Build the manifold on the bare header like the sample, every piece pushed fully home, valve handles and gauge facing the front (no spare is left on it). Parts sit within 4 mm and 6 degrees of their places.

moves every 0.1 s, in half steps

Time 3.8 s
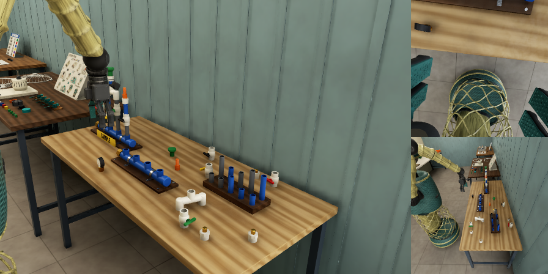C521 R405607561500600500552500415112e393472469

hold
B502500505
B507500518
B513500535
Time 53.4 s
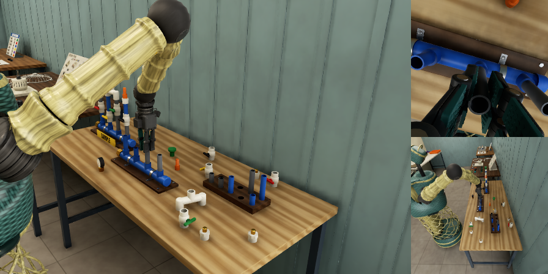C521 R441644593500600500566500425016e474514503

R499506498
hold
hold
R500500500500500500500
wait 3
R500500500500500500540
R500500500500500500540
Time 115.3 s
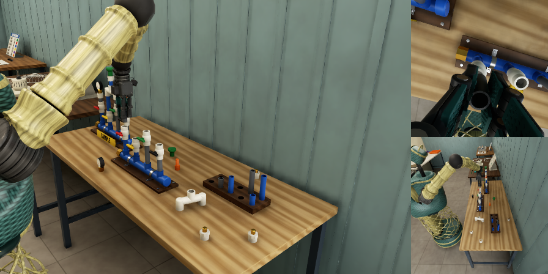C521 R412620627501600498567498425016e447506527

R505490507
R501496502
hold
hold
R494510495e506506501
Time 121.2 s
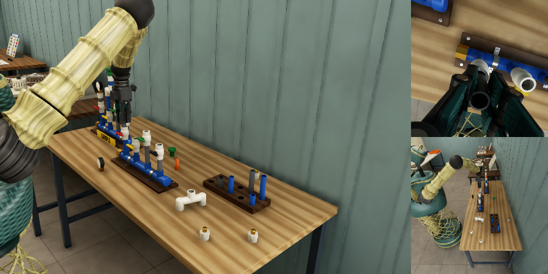C521 R410625626500600498566499425016e447508529

Re501520516
hold
R500544500
R500536500
R500532500
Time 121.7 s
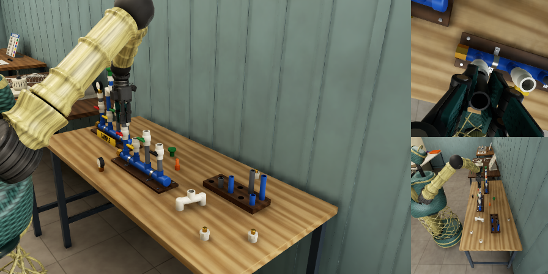C521 R410625626500600498566499425016e447508529

hold
hold
R500526500
R500516500500500500500
hold
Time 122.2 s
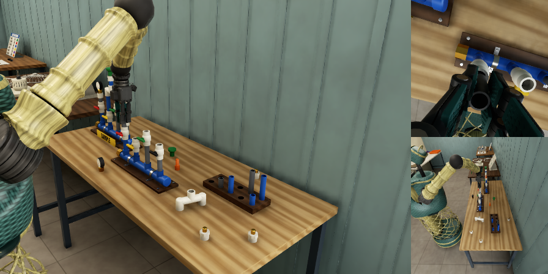C521 R410625626500600498566499425016e447508529

R500524500
R500534500
R500538500
hold
R500536500
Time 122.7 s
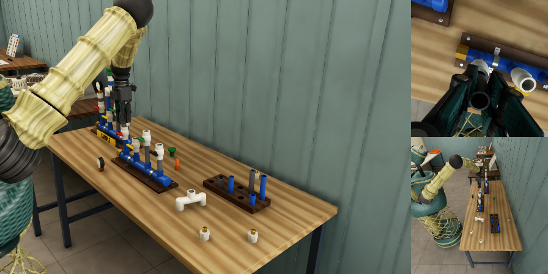C521 R410625626500600498566499425016e446507529

R500528500
R500516500
R500512500
hold
hold
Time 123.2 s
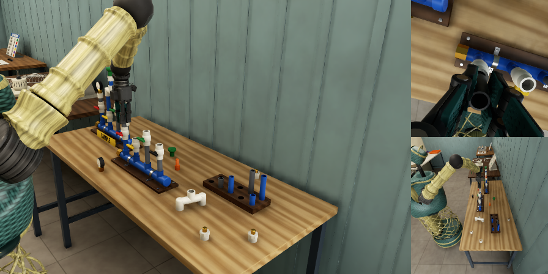C521 R410625626500600498566499425016e446507529

R500488500
R500476500
R504474499502500499500
R510482500503500498500
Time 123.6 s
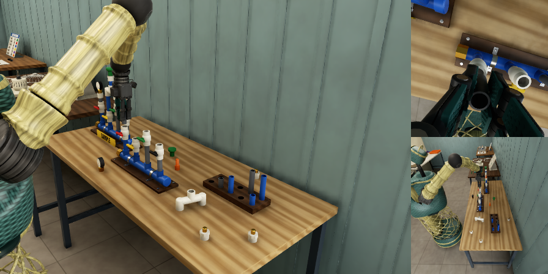C521 R411621626501600499566499425016e445505527

R514486503505500497500
R511488502505500497500
R506492501
hold
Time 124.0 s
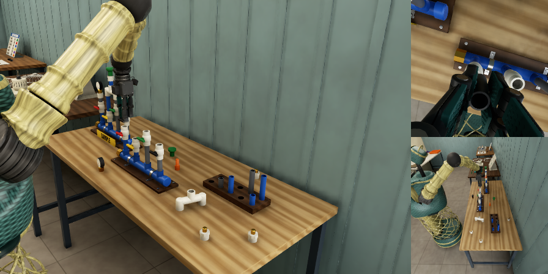C521 R413619626502600502566500425016e445503525

hold
hold
R492508498501500502500e505508504
R486518500e505510507
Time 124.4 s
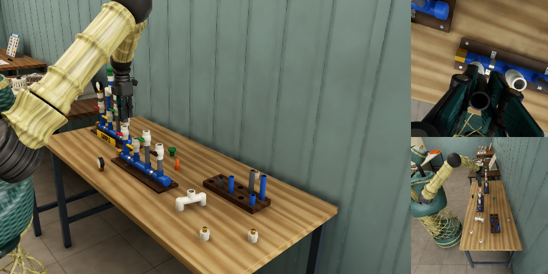C521 R412620626502600502566500425016e446503525

R487522502501500502500
R490520502
R496520501
R499520498
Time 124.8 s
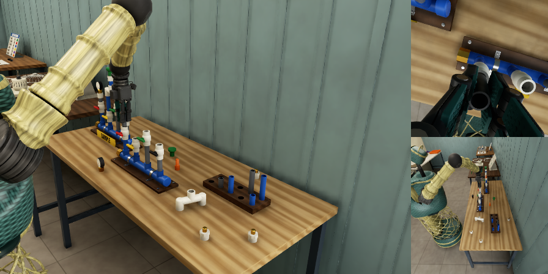C521 R410625626501600502566501425016e445505527

R500522500
R500524500
R500526500
R500532500
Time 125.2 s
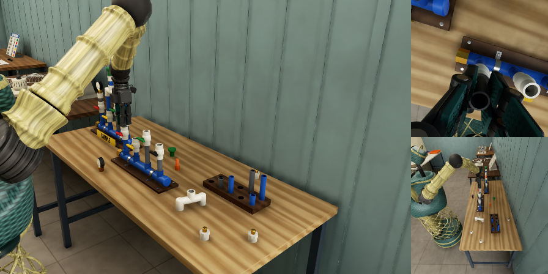C521 R410629626501600502566501425016e445506529

R500532500e507516510
R500526500
hold
hold
R500516500
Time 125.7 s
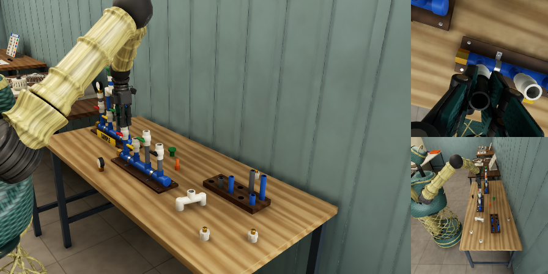C521 R410629626501600502566501425016e445508530

R502508499
R502506499
hold
R499506498
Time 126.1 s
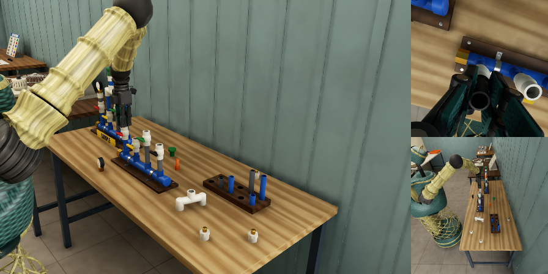C521 R410629626501600502566501425016e445507529

hold
R500500500
hold
hold
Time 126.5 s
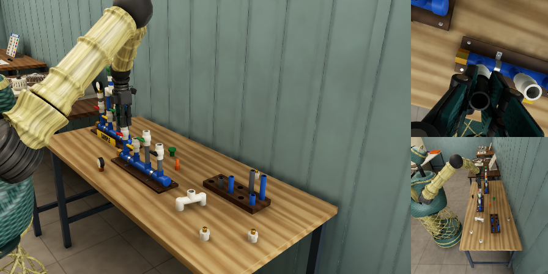C521 R410629626501600502566501425016e445507529

R500500500
R500500500500500500520
hold
hold
hold
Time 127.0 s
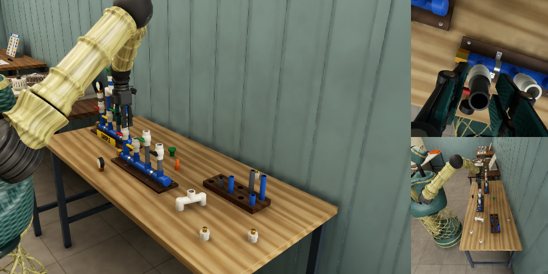C521 R410629626501600502566501425036e445507529

hold
hold
R500488500
R499470498
R499444498
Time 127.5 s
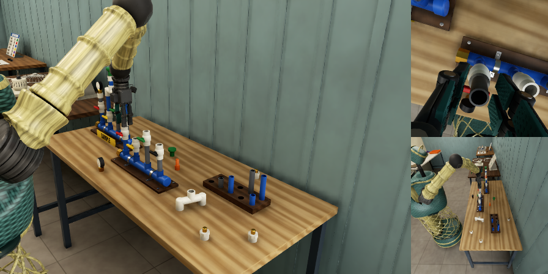C521 R410627626501600502566501425037e445506528

R505428497e506478469
R529438482498498501500
R557460466498496501500
R584482449e552492435
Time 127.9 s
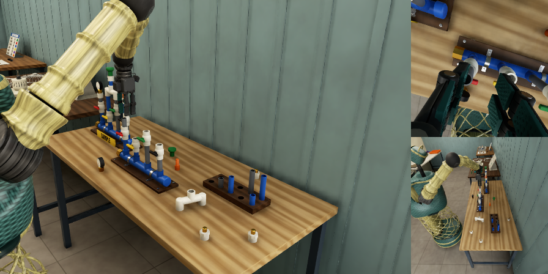C521 R417614623501600502567501426037e449501519

R599500436499496498500e565502428
R609512432497494499500e566510427
R609518432498494501500e564514427
R607520433500496500500e561518426
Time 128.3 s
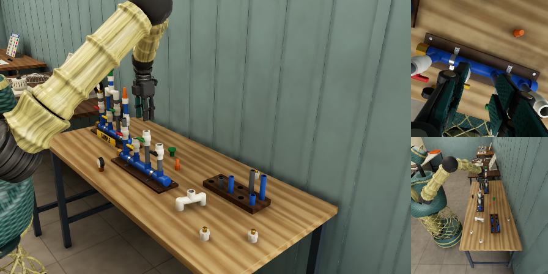C521 R440616608500600501570501429037e464503502

R605522434499496498500e556520427
R607522433497496499500e553522429
R607522433497494499500e550524429
R608522435499494498500e548526428
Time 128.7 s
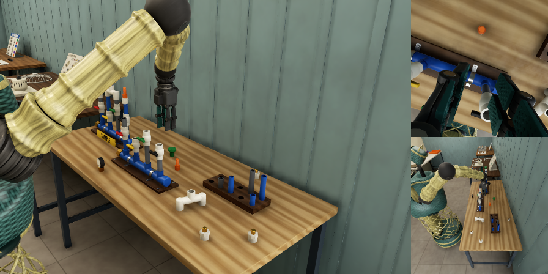C521 R464620593500600501573501431037e476508486

R607522433499496498500e543530429
R607520433499496498500e540530428
R605520434499496498500e537532431
R607522436499496498500e534534433
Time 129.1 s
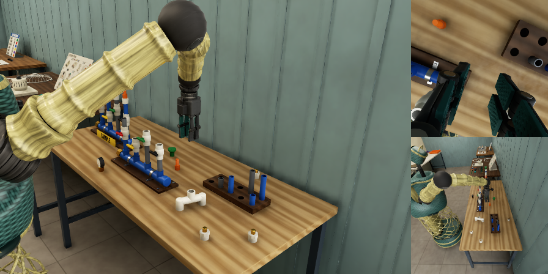C521 R487625579500600501575501434037e486515469

R608524435497494499500e532536437
R605524434498494501500e530538438
R604530435499496498500e526538443
R597540440499496498500e524540454
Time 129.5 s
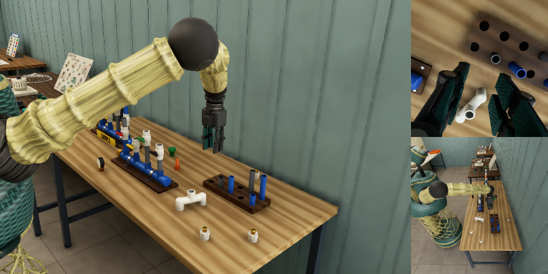C521 R511631564499600500578501437037e493524455

R586550448499496498500e523542467
R563556464499496498500
R537556477
R518542490501498497500
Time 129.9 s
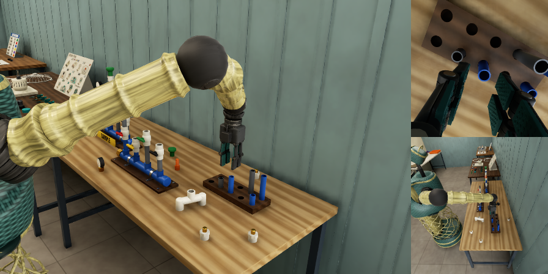C521 R526643555499600500579501439037e497532451

R503526498
R498512501
R498504501
hold
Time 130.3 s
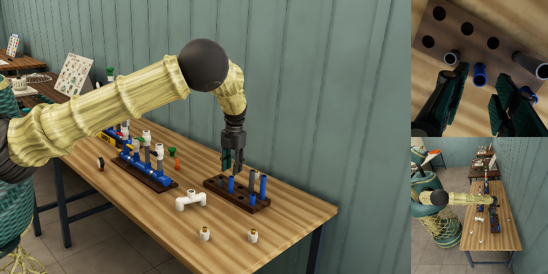C521 R527647555500600500580500440037e498534451

hold
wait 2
R498498501
R498496501
hold
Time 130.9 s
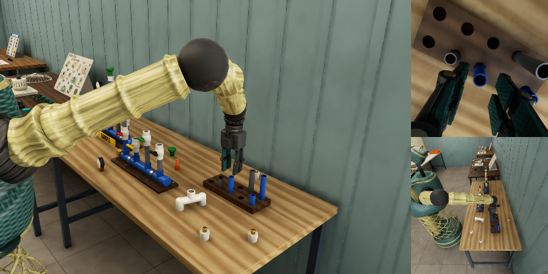C521 R527646555500600500580500440037e498533451

R498498501
hold
hold
R500508500e505496507
R500520500
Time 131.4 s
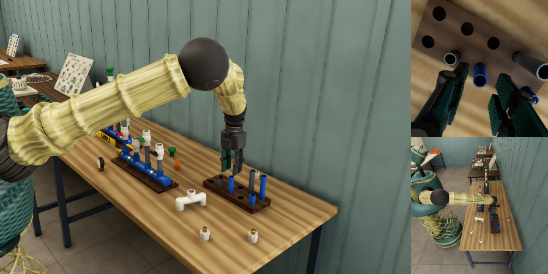C521 R527647555500600500580500440037e498533452

R500540500
R499554498
R500550500
R498542501e510522510
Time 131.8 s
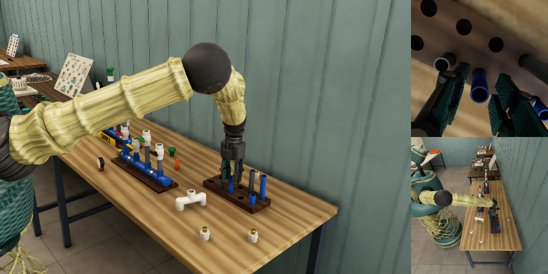C521 R527658555500600500580500440037e499536456

R498528501
R499516498
R499506498
R498500501
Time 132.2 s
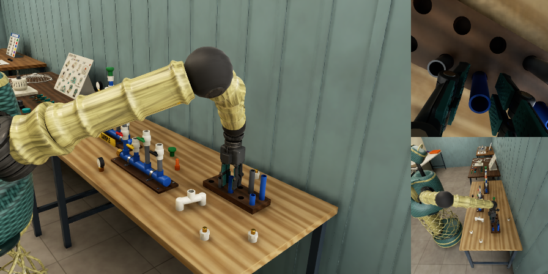C521 R527662555500600500580500440037e500538457

hold
hold
R500498500500500500463
hold
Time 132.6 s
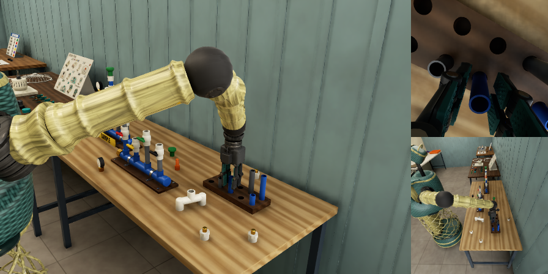C521 R527662555500600500580500440023e500538457

hold
hold
hold
hold
R497488499
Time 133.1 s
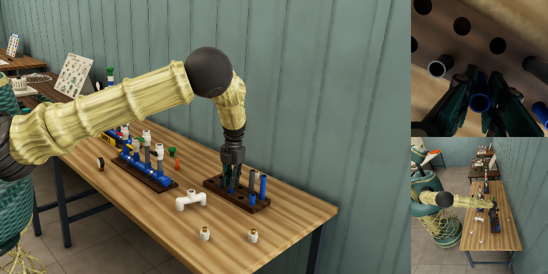C521 R527662555500600500580500440016e500538457

R497472499
R497446502
R491424504500502500500e486470480
R471406510500506500500e481460479
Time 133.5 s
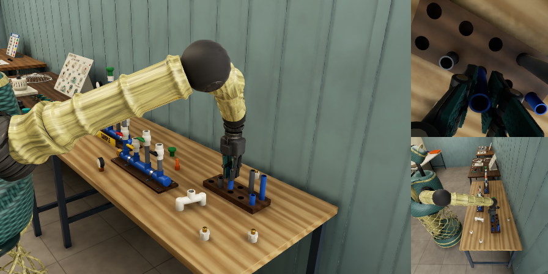C521 R526651555500600500579500439016e498533453

R448402516498506501500e475450488
R427412524498506501500e472446502
R410426531498508501500e471446510
R402438534500508500500e471450518
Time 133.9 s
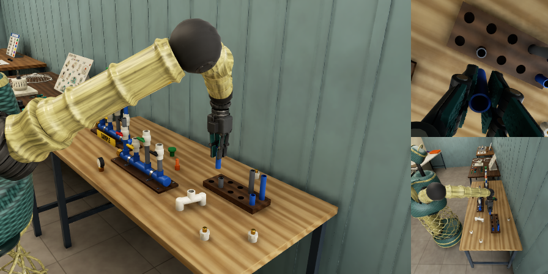C521 R511632560500600500576500435016e492522452

R397444535500508500500e470452523
R396450536498508501500e469454529
R394452537499506503500e467454533
R393454535499506503500e465454534
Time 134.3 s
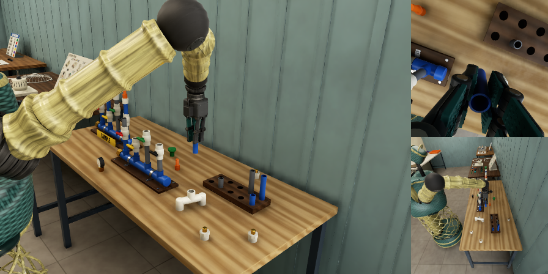C521 R489620568501600500572499431016e485511458

R395456534501508502500e463456535
R397462535501506502500e465460537
R405468532501506502500e465464537
R420480529499506503500e471474535
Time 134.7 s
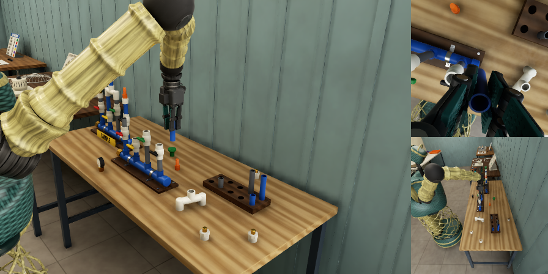C521 R467612575501600500569500427016e477501466

R437494522e478484532
R463506513500502500500e489492522
R482512505500502500500
hold
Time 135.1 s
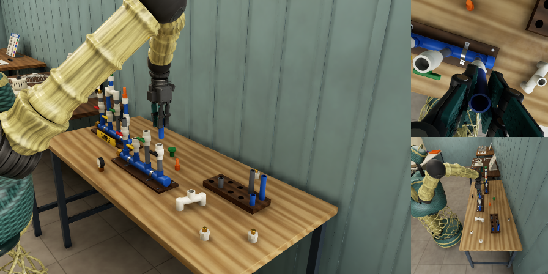C521 R457612578500600500567499426016e473499472

R498504501
hold
hold
R495508496
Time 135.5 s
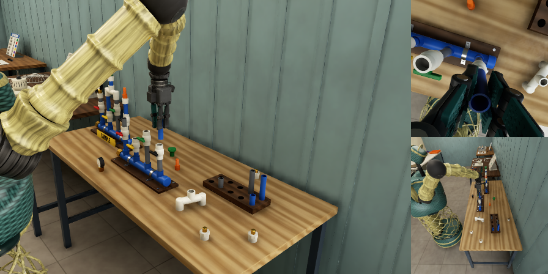C521 R457613578500600500567500426016e474499472

R490516492502500499500
R490518492
R494518495
R497520499
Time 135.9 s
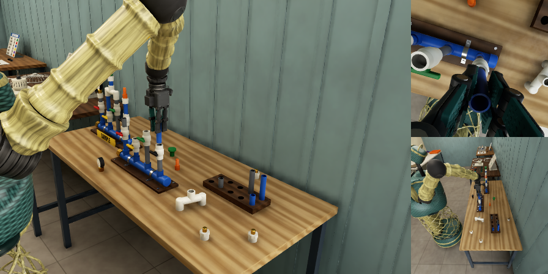C521 R455617576500600500567500426016e473499473

R500520500
R500520500
R499522498e506510508
R497530499e510512510
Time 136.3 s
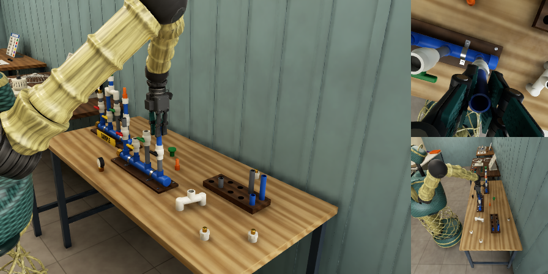C521 R455620576501600500567500426016e474500475

R500534500e509514513
R500534500e508512512
R500530500e507512510
R500530500e507512510
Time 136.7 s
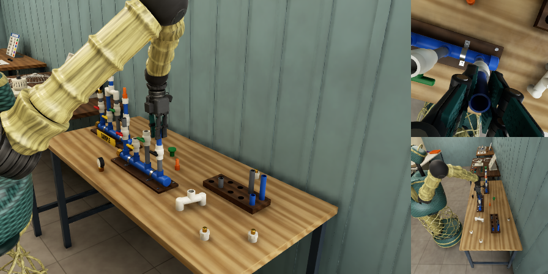C521 R455623577501600501567500426016e474501476

R500528500
R502518499
R501510497
R499508498
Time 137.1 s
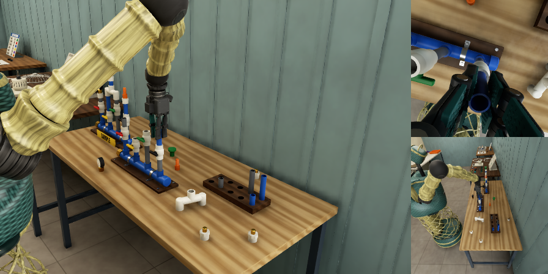C521 R456623576501600501567500426016e474501476

hold
hold
R500500500500500500500
hold
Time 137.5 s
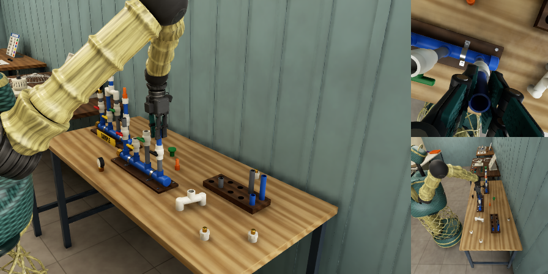C521 R455623577501600501567500426016e474500476

hold
hold
R498500501500500500520
hold
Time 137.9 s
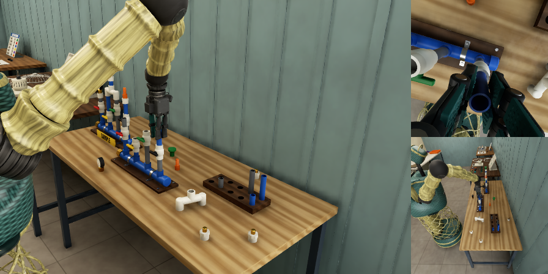C521 R455623577501600501567500426026e474500476

hold
R500500500
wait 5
R500500500
hold
hold
R499488498
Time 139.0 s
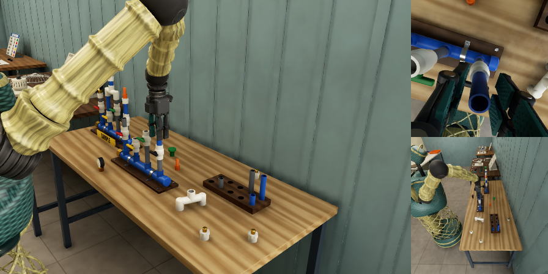C521 R456623576501600501567500426036e474500476

R499470498
R499446498e495490475
R504428499500498500500e495488465
R522436497500496500500e501494463
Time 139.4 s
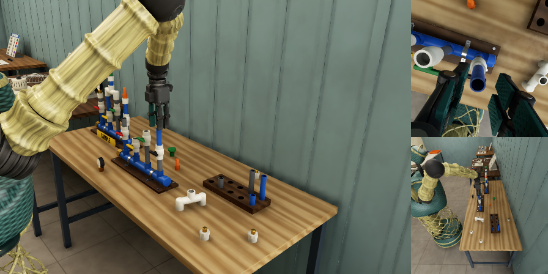C521 R457610576501600501568500426036e473498470

R543460492498496501500
R570500488498494501500
R589534485500494500500e538538478
R597560482500494500500e545550484
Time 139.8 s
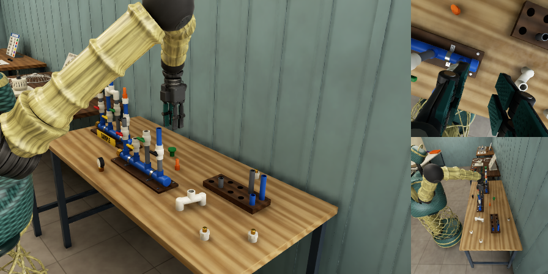C521 R473612573500600501571500429036e478502464

R597572482500492500500e545554491
R595578483499492498500e543554495
R595578483499492498500e539554497
R593580484499492498500e538556498
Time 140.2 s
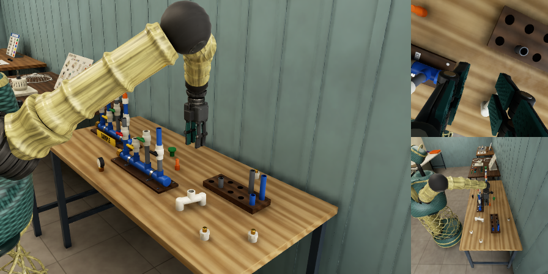C521 R494629569500600500575500434036e487515462

R592580482500492500500
R586580484502492499500
R579576487501494497500e528552505
R561566490501494497500
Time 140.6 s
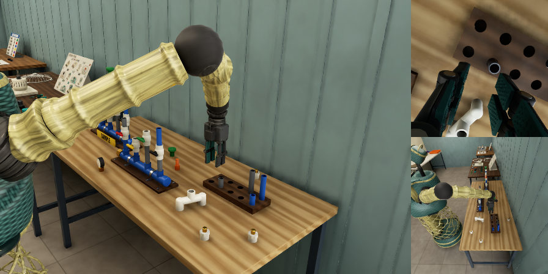C521 R513646566499600500578500438036e495527462

R543556492
R524540496501496497500
R509524499
R501510502
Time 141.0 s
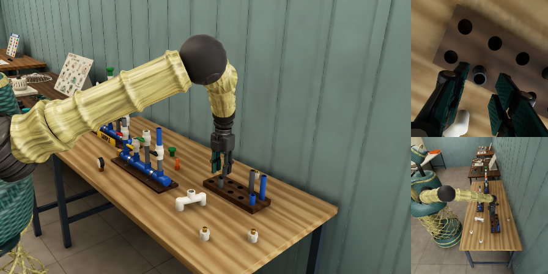C521 R518654565500600500580500440036e497533464

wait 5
R498498501
hold
R498498501
hold
hold
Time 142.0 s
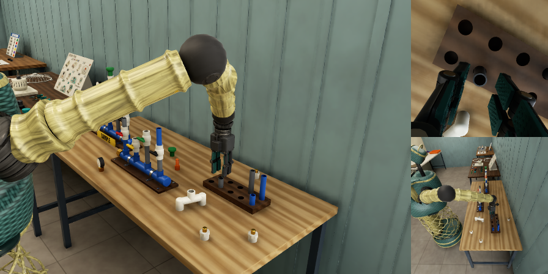C521 R517654565500600500580500440036e497532464

R500514500
R500534500e508520509
R500550500e511528512
R500556500
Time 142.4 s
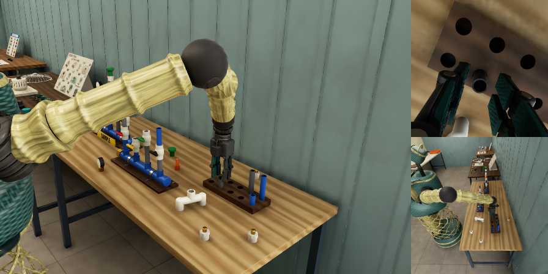C521 R517661565500600500580500440036e499536466

R499544498
R497526499
R497512499
hold
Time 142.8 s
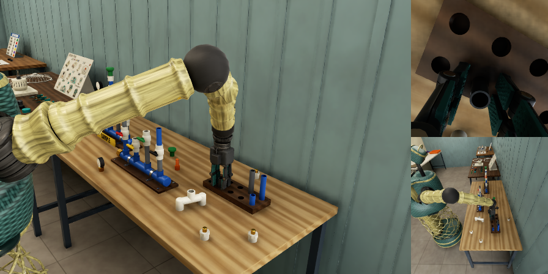C521 R517668565500600500580500440036e499539469

hold
hold
R498498501500500500463
hold
